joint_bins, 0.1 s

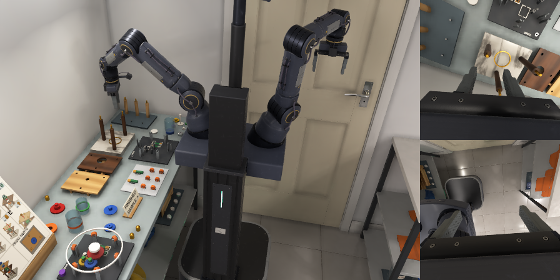R joints 44 -23 19 100 -11 93 -28, 241 -366 509, 0 0 -100, 0 -100 0, 110. L joints 101 27 40 86 -27 58 -129, 193 645 229, 2 -5 -100, -96 -27 -1, 49. Torso joints 582. Base. Camera -1380 -196 1165, 81 18 -56, 22 -97 2

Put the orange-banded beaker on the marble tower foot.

128 128 128 128 128 128 128 255 127 128 127 127 127 129 128 169 128 128 128 128
